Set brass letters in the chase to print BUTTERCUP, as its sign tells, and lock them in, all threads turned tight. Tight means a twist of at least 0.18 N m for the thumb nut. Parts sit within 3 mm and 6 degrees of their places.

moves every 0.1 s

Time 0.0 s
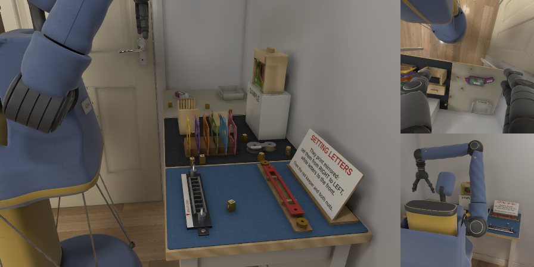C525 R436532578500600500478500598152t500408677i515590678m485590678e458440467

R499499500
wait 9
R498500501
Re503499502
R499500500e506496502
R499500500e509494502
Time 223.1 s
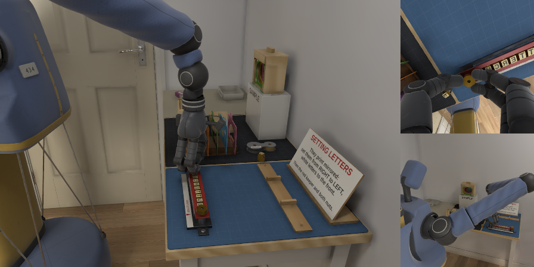C525 R490610437500600500455500411013t500482657i515517659m485518659e420478366

R500498501500550500500t500505498
R500499500500549500500i500496498e502512495
R499498500500549500500
R499498500499549500500
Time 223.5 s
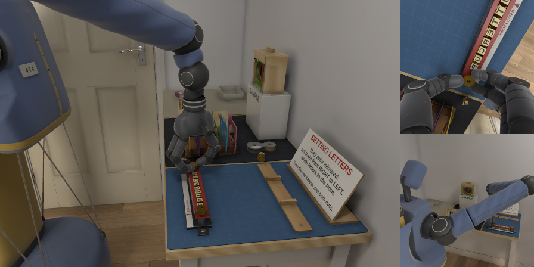C525 R491610436500600500407500464013t500482658i515517659m485518660e420483364

R499499500500549500500e501511495
R499499500500549500500
R499498500500549500500
R498498500500549500500e500511495
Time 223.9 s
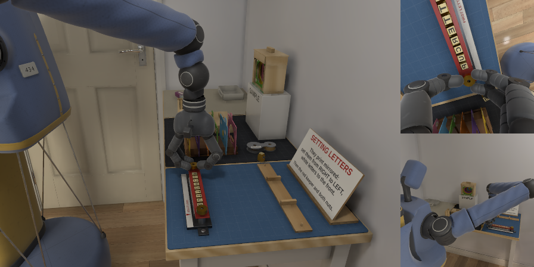C525 R491610436500600500407500535013t500482658i515517659m485518660e421487361

R498498500500549500500
R498498500500549500500
R498499500500549500500e500509496
R498499501500549500500
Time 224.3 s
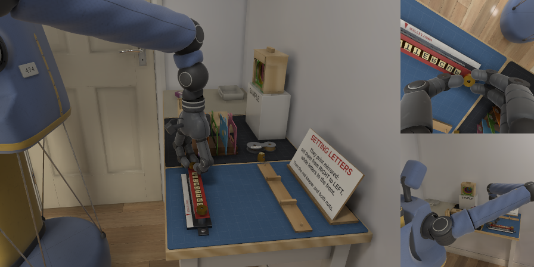C525 R490610435500600500454500589013t500482658i515517659m485518660e420491359

R498498501500549500500
R498498501500549500500e500509496
R498498501500549500500
R498498502500549500500
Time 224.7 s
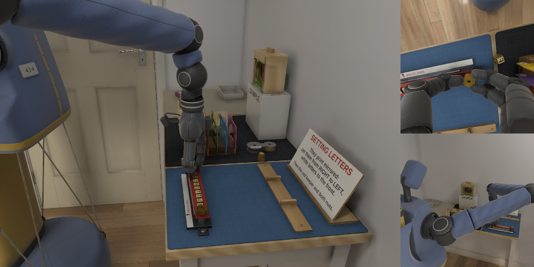C525 R490610435500600500524500597013t500482658i515517659m485518660e420494358

R498498502500550500500e501510497
R498498502500549500500
R498498502500549500500e501508498
R498499502500549500500
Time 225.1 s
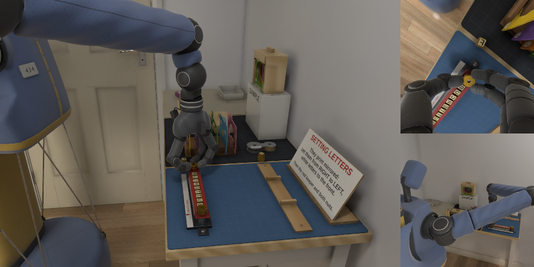C525 R489610435500600500583500556013t500482658i515517659m485518660e421497357

R498498502500549500500e501508498
R499498502500547500500t500503498i500497499e500504498
R499498502500540500500t500501500i500499500m500499500e499493501
R499498502500530500500t500499500i500501500m500501500e498483504
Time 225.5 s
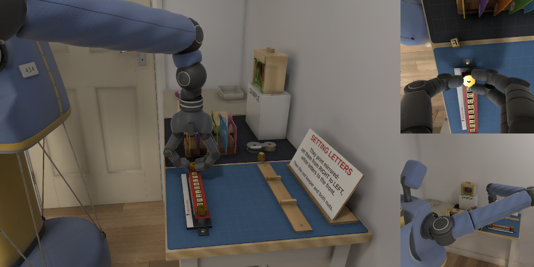C525 R489610436500600500600500492013t500482658i515517660m485518660e421497357

R499498501500516500500t500498500i500502500m500502500
hold
hold
hold
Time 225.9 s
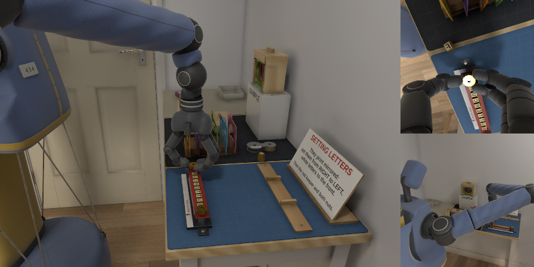C525 R489610436500600500598500478017t500480658i515519660m485520660e421494358

R499497501500488500500t500497500i500503500m500503500e499497500
R499496500500474500500
R499496500500462499500i500503499m500502500e498496500
R499498500500455499500i500502500e498494501
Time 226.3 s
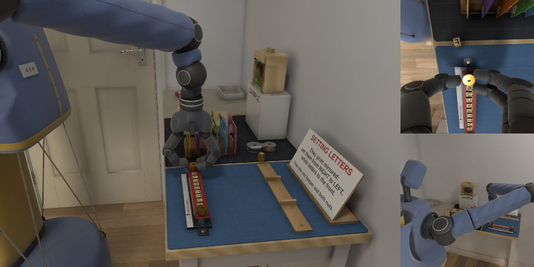C525 R489610436500600500600500503022t500477658i515521660m485522660e420492359

R499499500500452500500i500501500
R500499500500451500500t500499501e500494503
R500499500499451500500
R500498500499451500500
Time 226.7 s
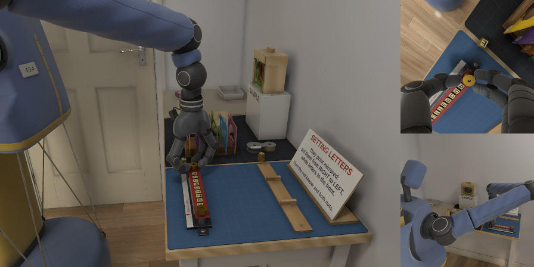C525 R489610435500600500567500574024t500476658i515522660m485522660e420489360

R500498500500451500500e499493503
R500498500500451500500
R501498501500451500500e500492504
R501499501500450500500
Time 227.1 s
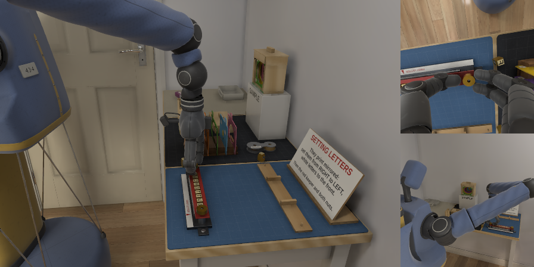C525 R489610435500600500500500600024t500476659i515522660m485522660e420485362

R501498501500451500500e501492505
R500498501499451499500
R500498502499451499500e501491506
R500499502500450500500
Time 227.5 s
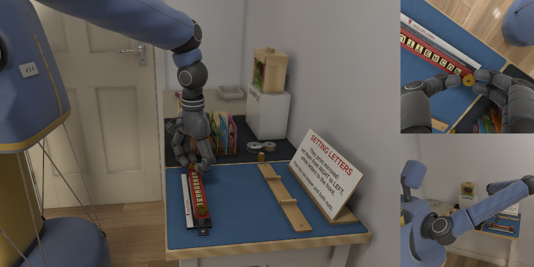C525 R490610435500600500441500581024t500476659i515522660m485522660e420481364

R501498502500450500500e501491507
R500499502500451500500
R500498503500451500500
R499498502500451500500e501490508
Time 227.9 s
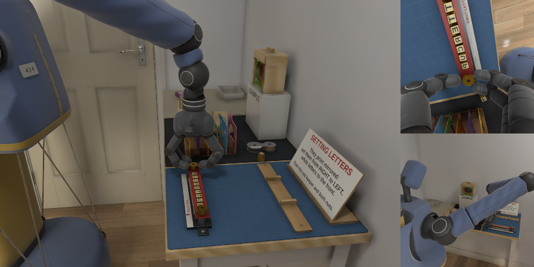C525 R491610436500600500401500511024t500476659i515522660m485522660e420476367

R499498502500451499500
R499498502499451499500
R499498503499451500500e502490509
R498499503500450500500
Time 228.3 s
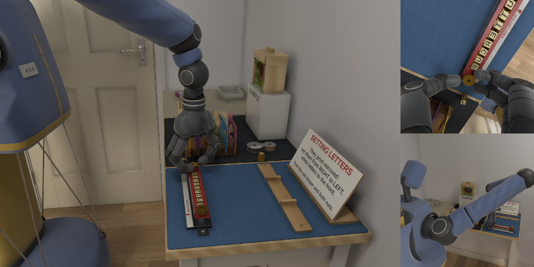C525 R491610436500600500419500442024t500476659i515522660m485522660e420471371

R498499503500451500500e500489508
R498499501500451500500
R498498502500451500500
R498499501500451500500t500501500m500499500e500490509
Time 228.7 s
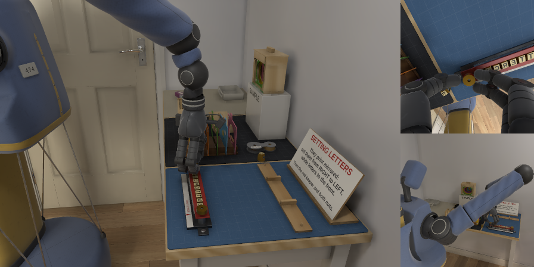C525 R490610437500600500470500405024t500476659i515522660m485522660e420466375

R498499500500451500500t500502499
R498499501500451500500t500504499i500498500m500497499
R498499501500453500500t500501500i500500501m500499500
R498499501500460499500t500501500i500499500m500498500e501510492
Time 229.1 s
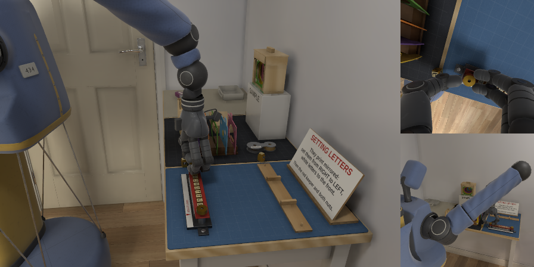C525 R489610437499600500548500412020t500479658i515521660m485521660e419461379

R498499501500473499500t500503499i500497499m500497499e501526478
R499500499500494500500t500505498i500495498m500495498e502529478
R500499500500513500500
R500498502500530500500t500504499i500497499
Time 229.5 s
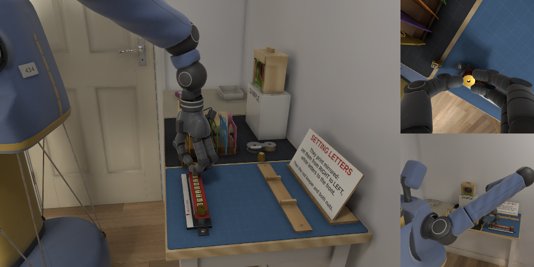C525 R489610436500600500560500420014t500481657i515518659m485517659e419470371

R500498503500541500500
R501499502500547500500i500497499m500497499
R501499501500548500500t500503498e503513494
R501499501500549500500t500504498i500496499m500496499
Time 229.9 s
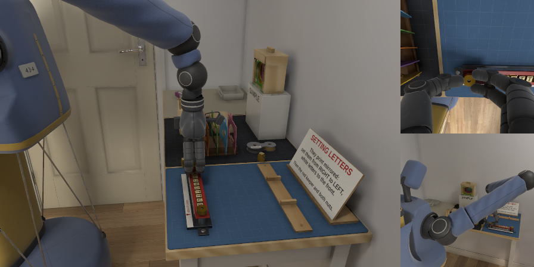C525 R490610437500600500499500400013t500482657i515518659m485518659e420475368

R501499501500549500500m500496499
R500499500500549500500e502512494
R500499500500549500500i500496499m500495499
R500498500500549500500
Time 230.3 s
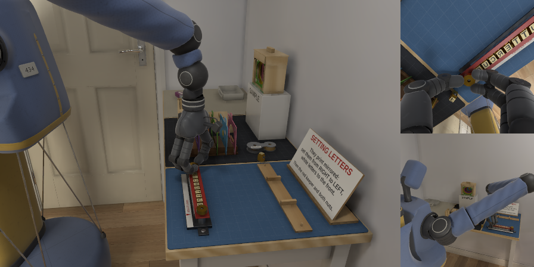C525 R490610437500600500432500426013t500482657i515518659m485517659e420479366

R500499500500549500500t500505498e501513494
R500499499500550500500
R499499499500549500500e501511495
R499499499500549500500
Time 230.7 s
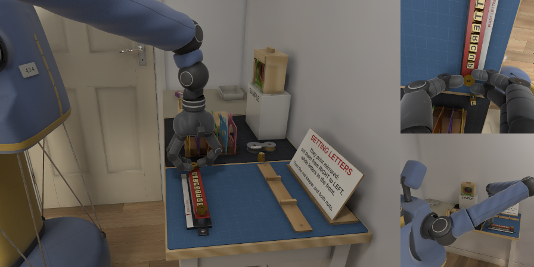C525 R491610436500600500402500481012t500482657i515517659m485517660e420484363

R499499499500549500500e501511495
R499499500500550500500
R498499500500549500500e500510495
R498499500500549500500
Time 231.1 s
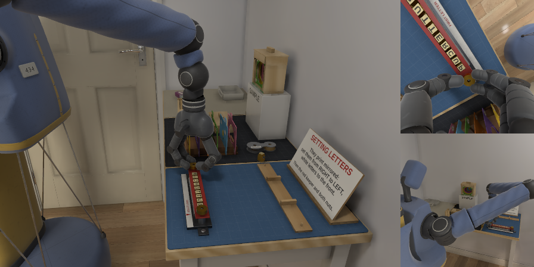C525 R491610435500600500419500559012t500482658i515517659m485517660e421488361

R498499500500549500500
R497499500500549500500e499510494
R497499500500549500500
R497499501500549500500e500510495
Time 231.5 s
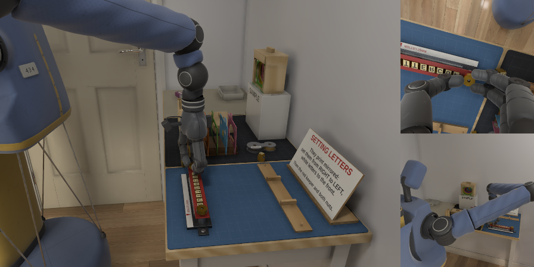C525 R490610435500600500479500598012t500482658i515517659m485517660e420492359

R497499501500550500500
R497499501500550500500t500504499m500496498e499509495
R497499501501549500500
R498498502500549500500e500509496
